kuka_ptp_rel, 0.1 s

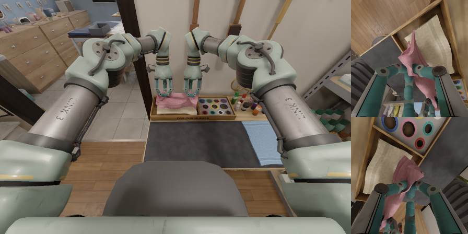R joints 103 3 -115 41 -95 116 -6, 603 -82 152, -22 0 -98, -98 -1 22, 2, tips 0 -12 146, 6 4 144, -5 5 144. L joints 104 -1 -122 37 -87 114 -6, 602 56 154, -22 0 -98, 98 1 -22, 3, tips 0 12 143, 7 -6 142, -6 -5 142. Torso joints 269. Base. Head 0 49. Camera 106 0 541, 66 0 -75, 0 -100 0

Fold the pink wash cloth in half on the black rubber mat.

R: PTP_REL {A1 -0.01, A2 0.03, A3 -0.13, A4 0.03, A5 0.17, A6 0.56, A7 -0.35}
R: GRIP(29.5)
L: PTP_REL {A1 -0.17, A2 -0.27, A3 -0.33, A4 -0.81, A5 0.02, A6 0.97, A7 -0.96}
L: GRIP(18.1)
